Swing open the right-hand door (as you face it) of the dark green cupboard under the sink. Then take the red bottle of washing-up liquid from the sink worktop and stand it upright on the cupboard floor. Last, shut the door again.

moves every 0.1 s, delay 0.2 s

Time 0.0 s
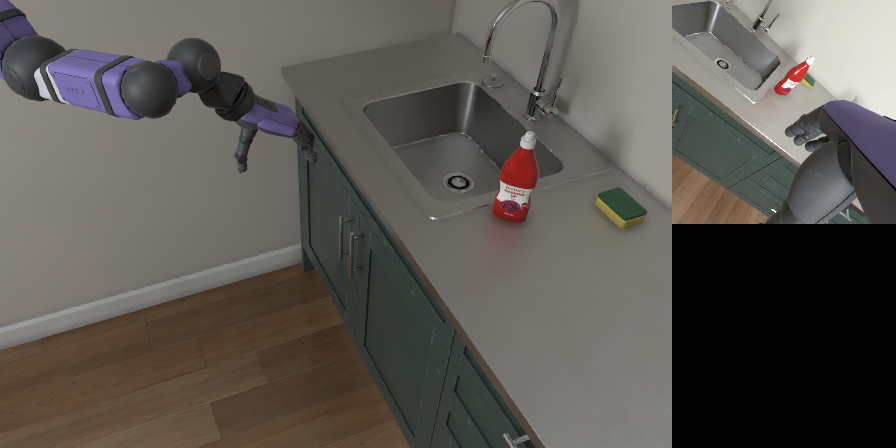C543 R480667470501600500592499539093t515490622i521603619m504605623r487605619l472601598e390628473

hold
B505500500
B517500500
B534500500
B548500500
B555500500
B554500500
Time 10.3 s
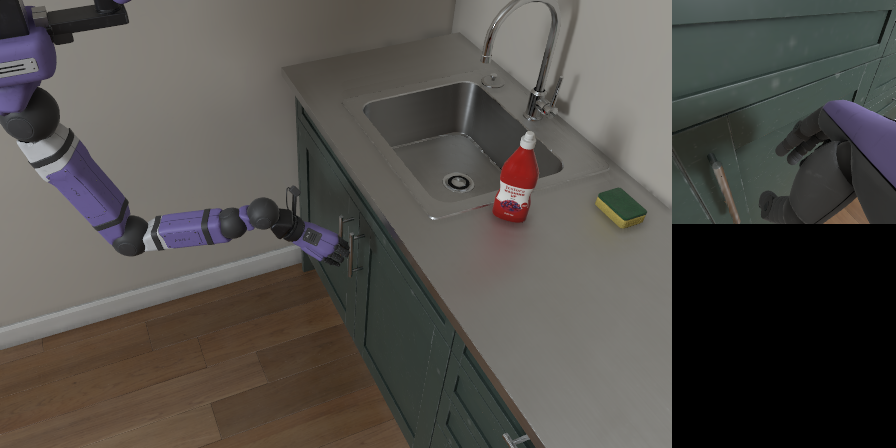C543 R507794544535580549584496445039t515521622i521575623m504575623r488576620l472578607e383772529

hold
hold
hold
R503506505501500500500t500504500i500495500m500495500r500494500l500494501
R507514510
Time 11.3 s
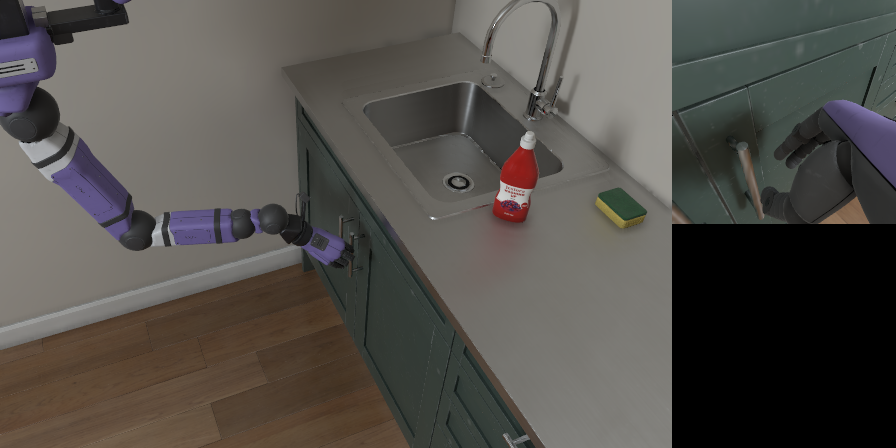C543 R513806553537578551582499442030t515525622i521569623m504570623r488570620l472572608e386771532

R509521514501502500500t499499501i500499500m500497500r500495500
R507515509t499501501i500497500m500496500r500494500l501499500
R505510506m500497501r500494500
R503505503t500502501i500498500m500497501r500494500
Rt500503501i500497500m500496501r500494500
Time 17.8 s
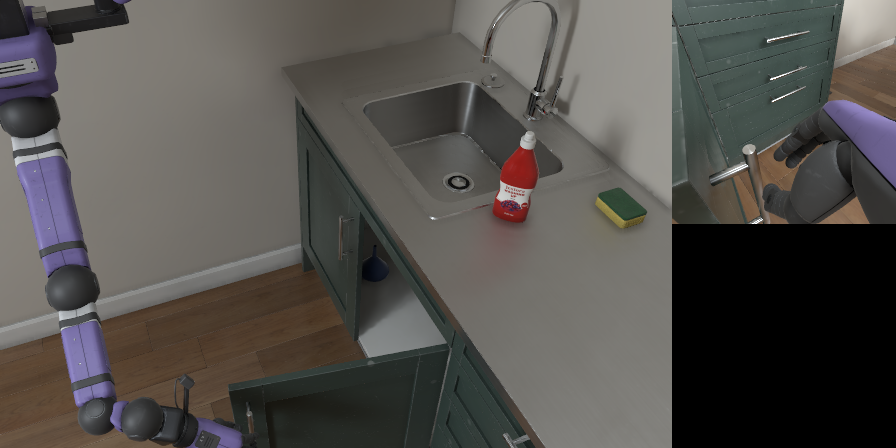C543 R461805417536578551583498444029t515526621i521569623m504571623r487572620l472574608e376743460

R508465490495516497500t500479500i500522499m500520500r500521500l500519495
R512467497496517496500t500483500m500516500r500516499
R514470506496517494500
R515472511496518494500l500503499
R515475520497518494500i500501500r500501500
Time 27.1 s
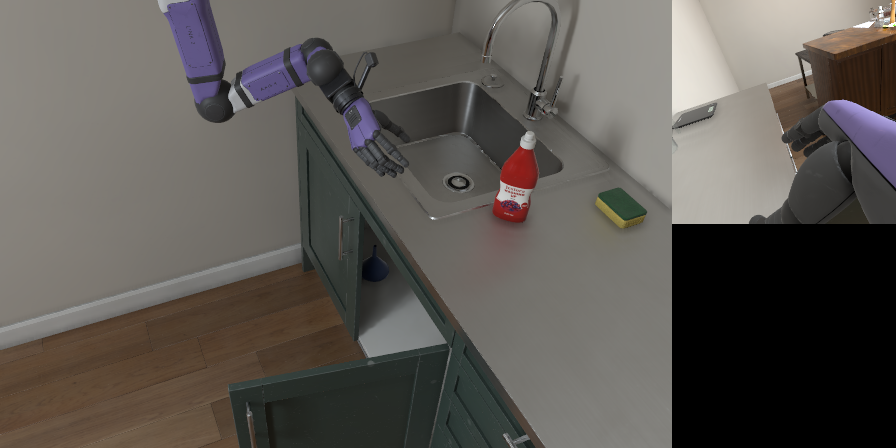C543 R543693511580558487486496401080t515500622i521594622m504595623r487596619l472595602e442698563

B554500499
B548500499
B540500500
B532500500
B523500500
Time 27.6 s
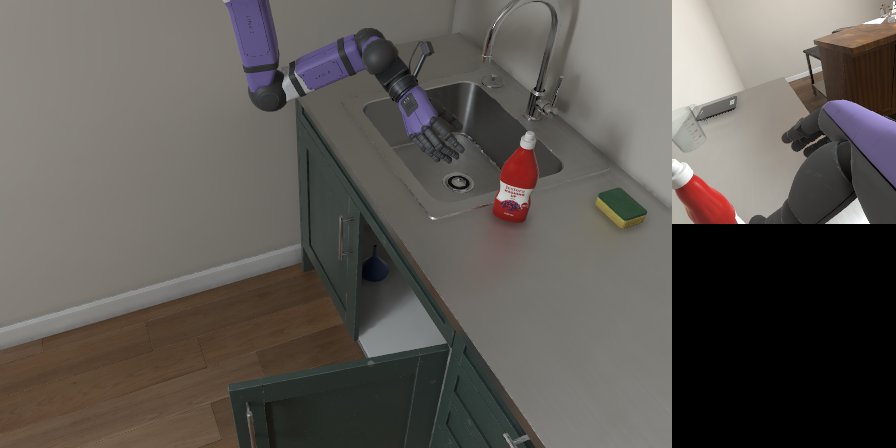C543 R568693522580558486486496401080t515500622i521594622m504595623r487596619l472595602e469698575

B515500500
hold
hold
hold
hold
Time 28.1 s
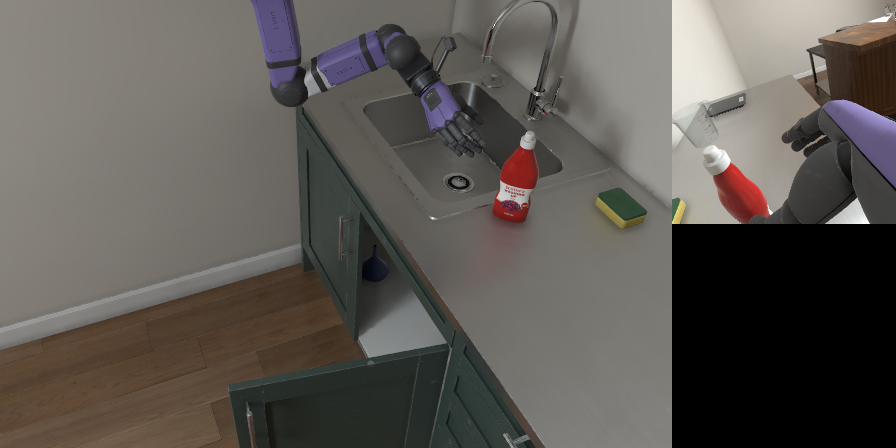C543 R580693527580558486486496401080t515500622i521594622m504595623r487596619l472595602e480698579

hold
R508506498501501502500r500498500l500499501
R517512497502503504500t500506500i500497501m500499500
R528520494503505506500t500502500i500499501m500498500
R534527493504505507500t500508500i500496501
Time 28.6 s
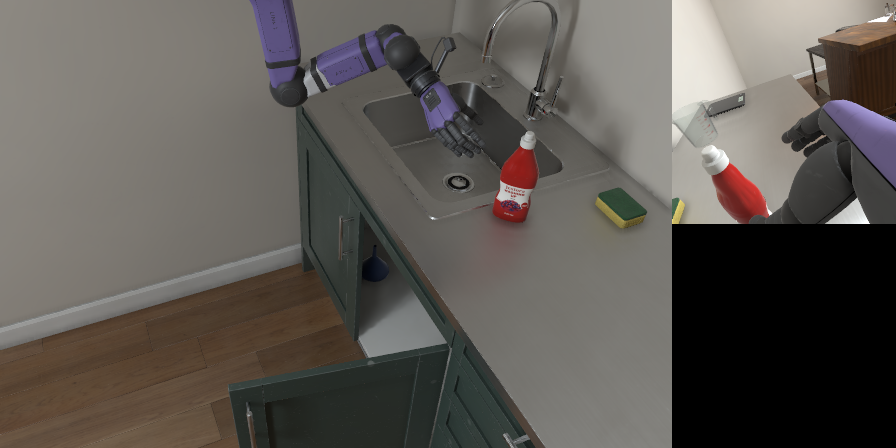C543 R580693527580558486486496401080t515500622i521594622m504595623r487596619l472595602e480698579

R537531492504504506500t500499500i500501500
R535531493503503504500i500501500
R528527494501502503500
R522521495t500503500i500495501m500496500r500495500l500497501
R516515496t500511500i500488501m500488500r500488500l500490503
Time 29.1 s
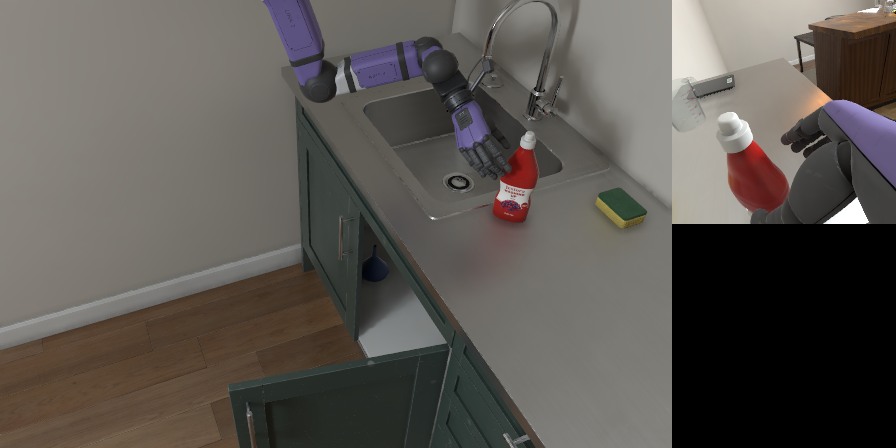C543 R597707523573567484479500402074t515504622i521592622m504593623r487594619l472593603e497694578

R511510497i500488501r500488500
R506505499t500509500i500488500m500488500r500488500l500494502
Rt500505500i500491500m500488500r500488500l500496501
Rt500504500i500503500m500488500r500488500l500495501
Rt500505500m500494500r500495500l500494502
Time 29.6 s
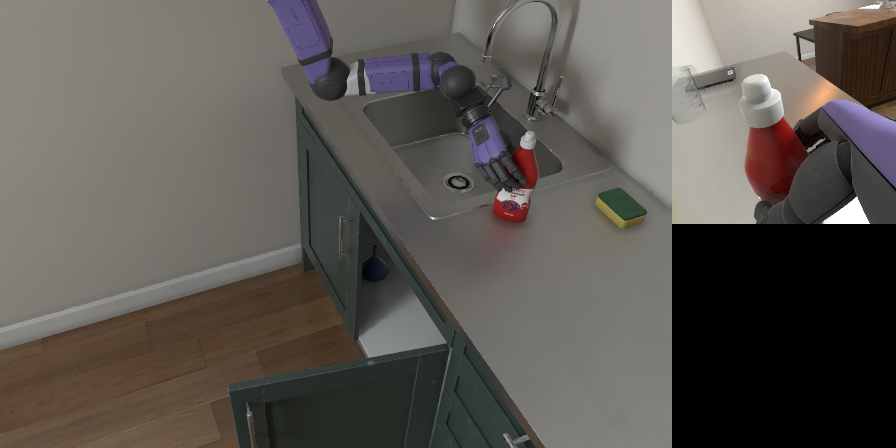C543 R605714521572568484478500402054t515513622i521581623m504581623r487581619l472584605e502693578

Rt500505499i500495500m500499499r500498500l500491502
Rt501516496i500486499m500497498r500498500
Rt501523494i499481498m500493497r500496499
Ri499486498m500492498
Rt501527492i499482497m500487497r501495499l501495500
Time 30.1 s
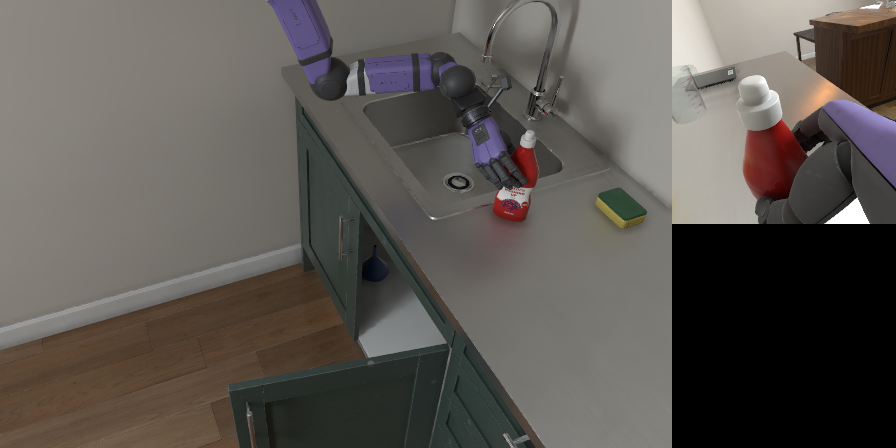C543 R605714521572568484478500402046t516516622i521577623m504576623r487573620l472575608e502693578

R499495499r501496499
R498488498l500496500
R496478497500500499500l500498500
R493471495501499499500
R484470490
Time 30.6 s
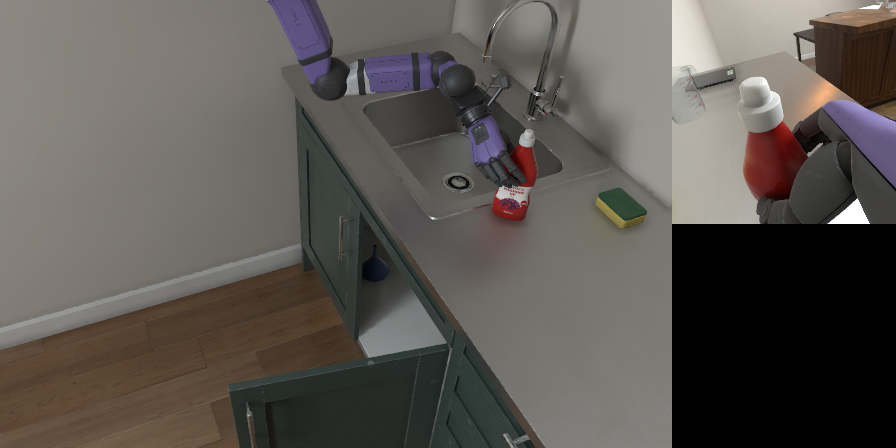C543 R604713521572568484478500402044t515516622i521575623m503574623r487572619l473569608e503693578

R475474483500498500500
R465482477
R457490473500499500500
R454495472500499499500
R452497473
